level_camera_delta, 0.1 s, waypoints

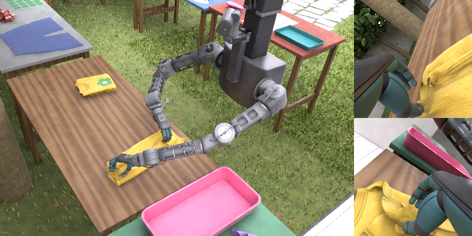R 17 1278 1390, 7 99 -13, 48 -15 -86, 36, tips 15 21 124, 21 72 125, 4 73 125, -12 73 121. L -210 1286 1136, -42 90 -12, 83 33 -46, 36, tips 15 -21 124, 21 -72 125, 4 -72 125, -12 -72 121. Base. Camera 1335, 4 63 77, 100 -6 0

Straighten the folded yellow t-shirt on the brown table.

R500480505501510501501t500499500i500500500m500500499r500500500 L510480500498502502501t500501500i500499500m500499500r500500500 B501500500
